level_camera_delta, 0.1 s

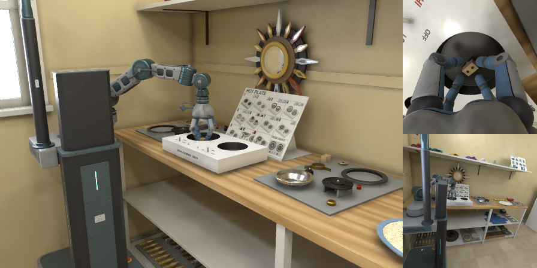R 2 438 1657, 0 100 0, 80 0 59, 43, tips 0 -31 157, 31 0 157, 0 31 157, -32 0 157. Base. Camera 505, 0 25 97, 100 2 0

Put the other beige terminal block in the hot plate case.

R491461508500500500501t500500500i500500500m500500500r500500500 B500500500
